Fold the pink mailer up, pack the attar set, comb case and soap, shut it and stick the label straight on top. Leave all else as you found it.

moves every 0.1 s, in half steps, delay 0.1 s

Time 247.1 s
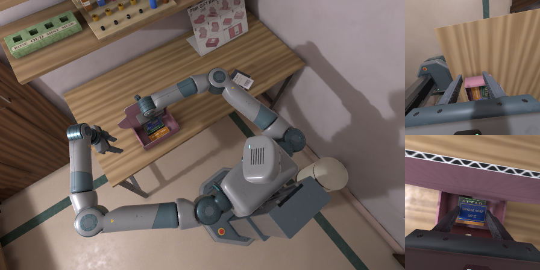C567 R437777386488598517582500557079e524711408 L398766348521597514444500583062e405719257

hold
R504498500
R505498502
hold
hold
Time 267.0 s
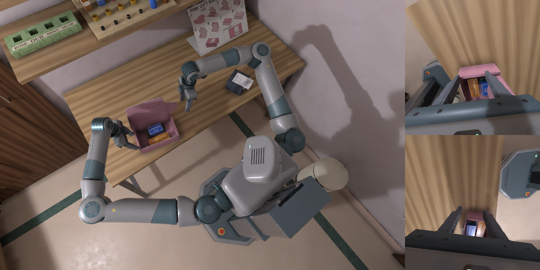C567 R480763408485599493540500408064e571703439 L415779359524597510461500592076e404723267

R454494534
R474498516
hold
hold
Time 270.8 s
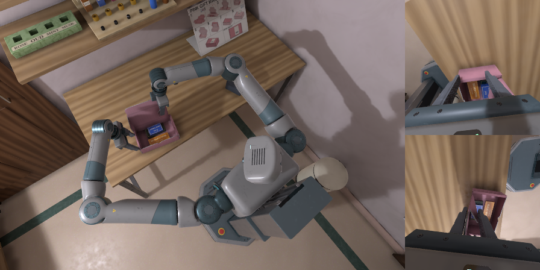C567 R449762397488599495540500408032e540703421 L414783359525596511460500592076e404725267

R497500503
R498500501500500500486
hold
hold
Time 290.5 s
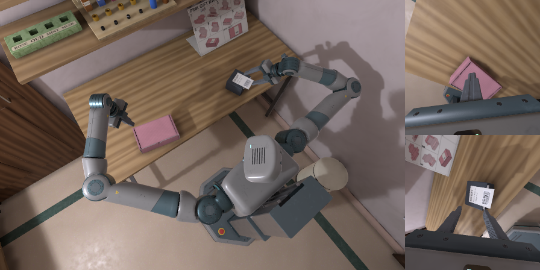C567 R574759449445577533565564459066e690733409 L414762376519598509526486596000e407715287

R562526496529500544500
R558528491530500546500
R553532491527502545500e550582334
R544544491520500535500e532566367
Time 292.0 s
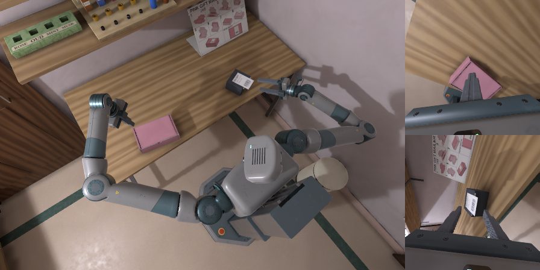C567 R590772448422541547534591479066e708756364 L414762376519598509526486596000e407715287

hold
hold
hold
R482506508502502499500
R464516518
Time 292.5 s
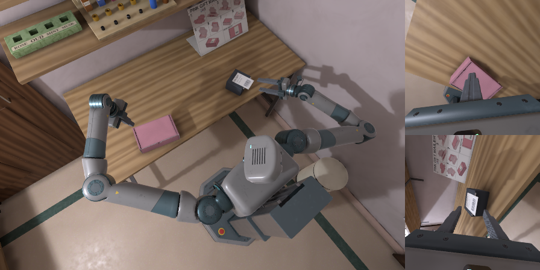C567 R589772448422541547535591479066e708756364 L414762376519598509526486596000e407715287

R444526528502502499500
R436530533
R442528531e469508582
R453522526e473510567
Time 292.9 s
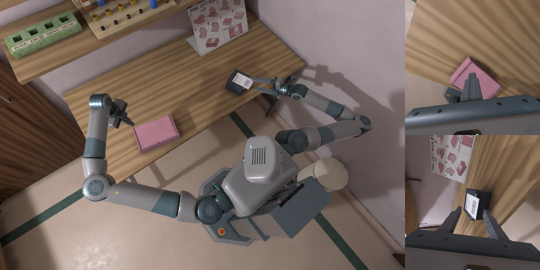C567 R581776452422541548535591479066e706755373 L414762376519598509526486596000e407715287

R471514518e479504547
R484506507
hold
hold
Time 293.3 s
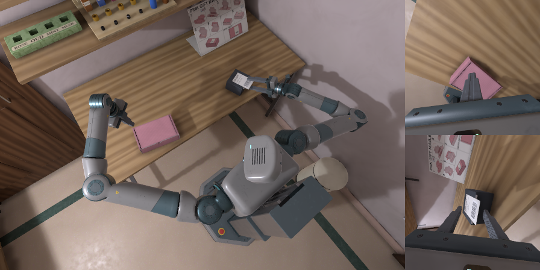C567 R577779455423541548535591479066e703756381 L414762376519598509526486596000e407715287

hold
R499498498500502500460
R501498497500502500460
R501498497500500500460
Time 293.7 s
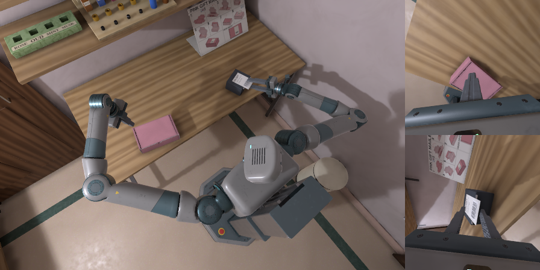C567 R576779455423541549535591479030e703756382 L414762376519598509526486596000e407715287

R502498499500500500474
hold
hold
R500496500
R500484500
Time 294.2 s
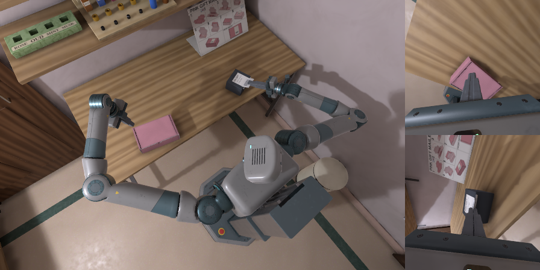C567 R576779455423541549535591479000e703756382 L414762376519598509526486596000e407715287

R498468501
R498446501
R497428499
R500410496e495486518
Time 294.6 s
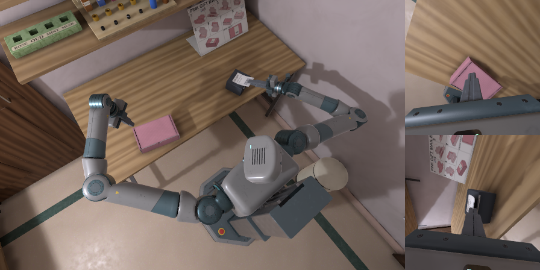C567 R576775456423541549535591478000e703755383 L414762376519598509526486596000e407715287

R502404495e495488518
R502426495
R503454497
R501480497
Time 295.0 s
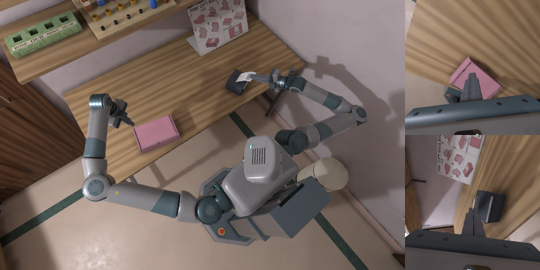C567 R576762456423541549535591478000e702753385 L414762376519598509526486596000e407715287

hold
hold
hold
R485490496492500488500
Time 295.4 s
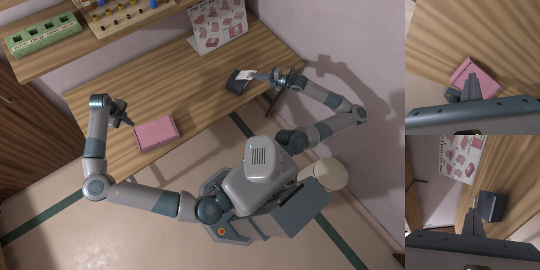C567 R576760455423541549535591478000e702753385 L414762376519598509526486596000e407715287

R468484493484500474500
R452478491478500462500
R446476487473500455500
R445476485472500453500
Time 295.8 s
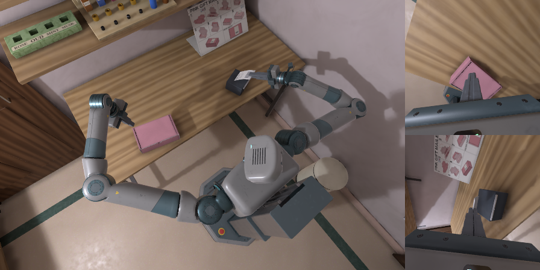C567 R573759455427551546543586473000e698746395 L414762376519598509526486596000e407715287

R444476479473502455500
R431478470477504460500
R417480458481506469500
R400484444487510477500e365384599
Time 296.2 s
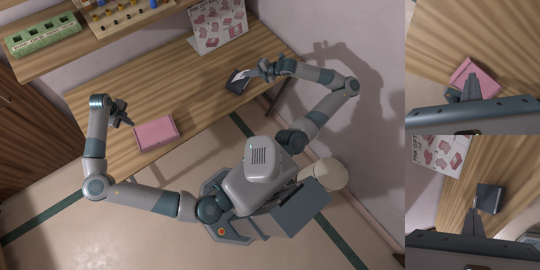C567 R564756453442573537561569461000e684729415 L414762376519598509526486596000e407715287

R387490431492514486500
R380496420494516492500
R378498415496518495500
R377502413496518495500e321400560
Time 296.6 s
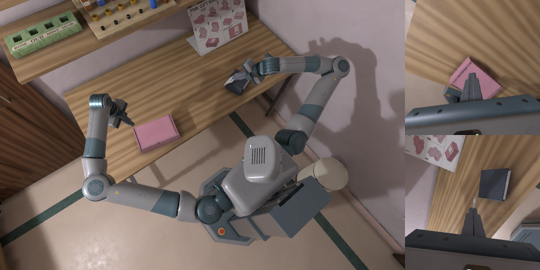C567 R548754444452580535565560453000e663711430 L414762376519598509526486596000e407715287

R377502413496518495500e308402546
R375502414497516497500e301408531
R377502413497516497500e299418517
R376502411495516498500e294430501
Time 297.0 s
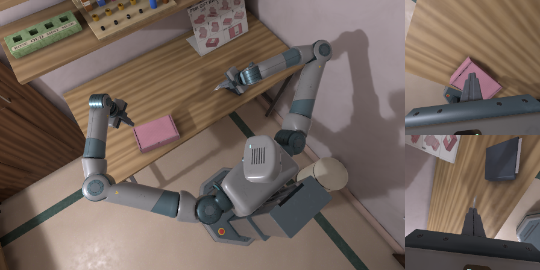C567 R528754432458582538562557446000e635696438 L413762376519598509526486596000e407715287

R376502411494518496500e295438488
R377502413494518496500e300446475
R377502413496518495500e305454462
R379502412497516497500e313464451
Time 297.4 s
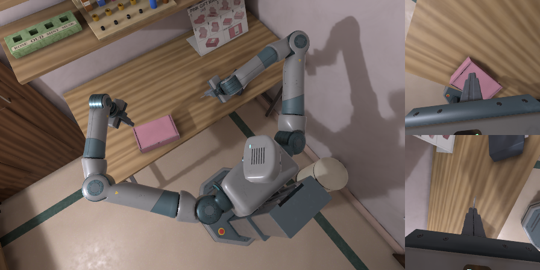C567 R509755419464584539558554438000e604685438 L413762376519598509526486596000e407715287

R379502412497516497500e320474441
R377502413500516500500e327482434
R376504416503518503500e331486423
R375504418510518507500
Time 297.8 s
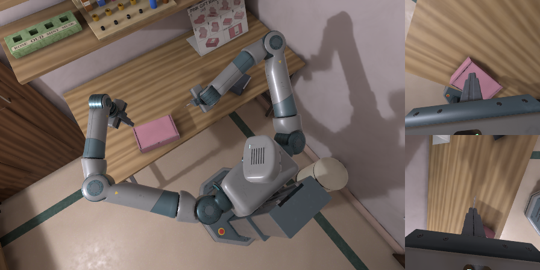C567 R490755406469586541553551432000e575679430 L413762376519598509526486596000e407715287

R374504421516518510500
R375506423519518513500
R375506423522518514500
R377506422522518514500
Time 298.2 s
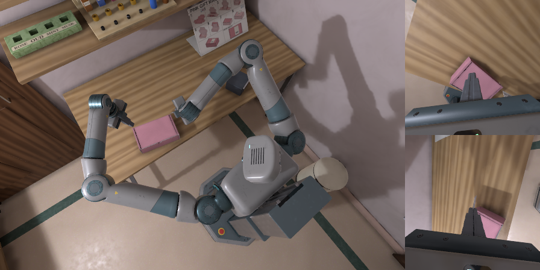C567 R470756394471582549544557431000e550678415 L413762376519598509526486596000e407715287

R380504425522516514500e374518368
R394502432519514513500
R413500445517512512500
R442498465
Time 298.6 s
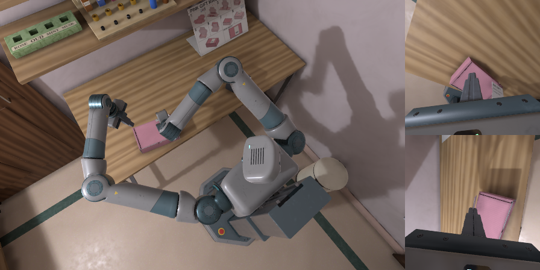C567 R451758383472574561534567434000e530680396 L413762376519598509526486596000e407715287

hold
R490498493
hold
hold
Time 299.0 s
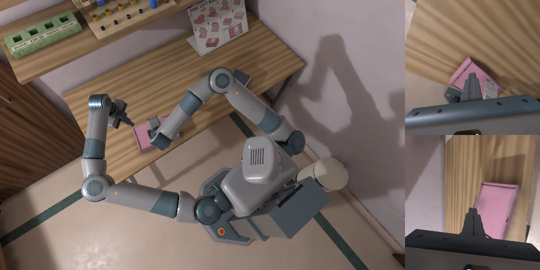C567 R444758378472571565529571436000e523682387 L413762376519598509526486596000e407715287

hold
hold
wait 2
R505498502
hold
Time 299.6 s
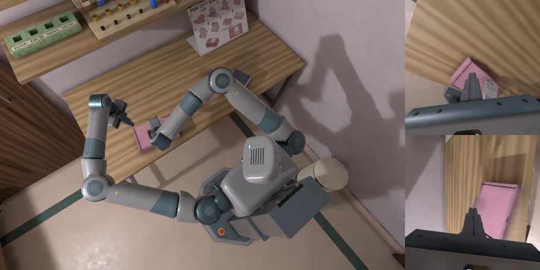C567 R443758378471570565529571436000e523682387 L413762376519598509526486596000e407715287

hold
hold
hold
R504516498500502500500
R505534496498504501500 L507500501
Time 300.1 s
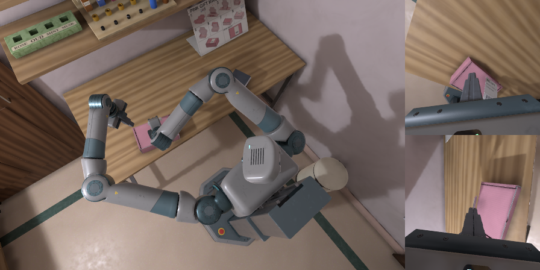C567 R444758378471570565529571436000e523682388 L413762376519598509526486596000e407715287

R510548484 L533508514496500506500
R515550471 L563518526493500514500
R518552463 L596528542489500520500
R521552464 L615534549489502525500
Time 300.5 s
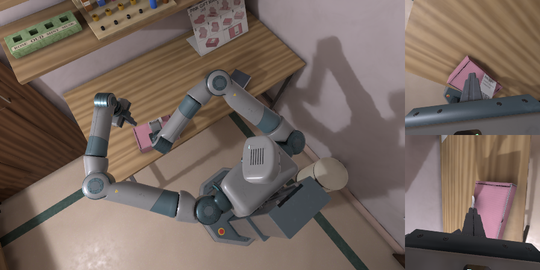C567 R445765376472571565528571435000e521685387 L418764378516599507527489596000e407715289

R517556470 L620544551489502525500
R513560476 L614558547491502524500e529496592
R509552485 L587570531492500517500
R507540490 L556572516
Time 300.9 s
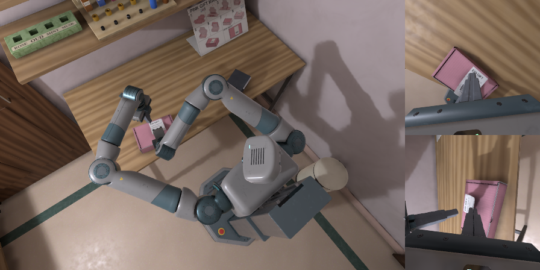C567 R447774371472571565528571435000e518689385 L436771385502600501528498596000e411714302

R506526493 L528556505
R504516494 L513534499
R503508497 L506528499
R504502498500500500510 L504528500
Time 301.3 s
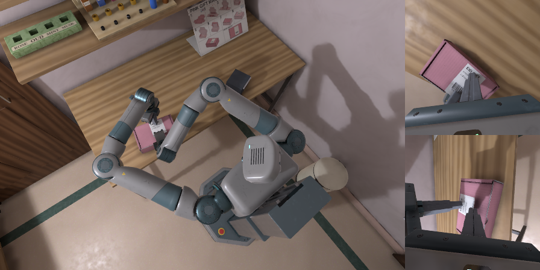C567 R447778370472571565528571435000e516692384 L440780386500600499528501596000e412716307

L503524501
L502514499
hold
R504494498498500501507
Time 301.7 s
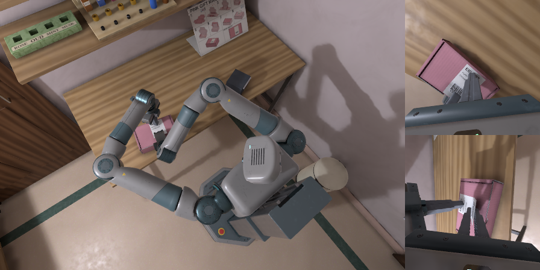C567 R447779370472571565528571435010e515693384 L440782387499600500528500596000e412718307

R514478487492500497500
R530458475484500494510 L502510499
R559442480475500489500 L502492499
R583434495470500487510 L504476494
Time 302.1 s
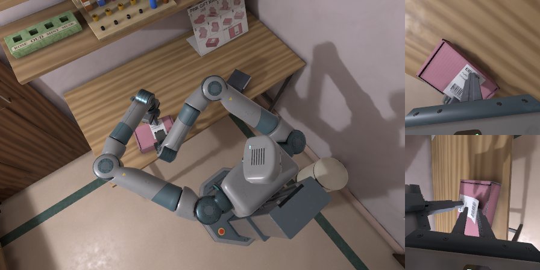C567 R450775368473574562529567432027e517691385 L440782387499600500528500596000e412718307

R603434515467500484500 L517478466
R613436526465500485509 L531486438
R616438528465500485500 L531510438
R613442530467500484505 L520528458
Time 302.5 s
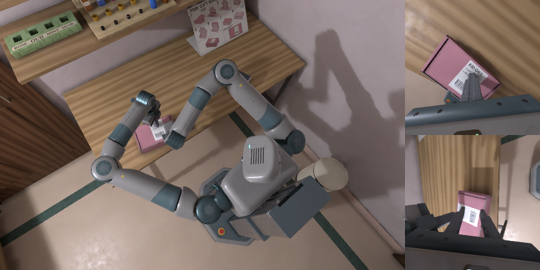C567 R464766370479585548534552422046e528684398 L443780381500600500528500596000e411717304

R601450529471500485500 L510528482
R584460525475502487500e580492569 L504520494
R556472516482502490500 Le499504498
R530484508 L503510497
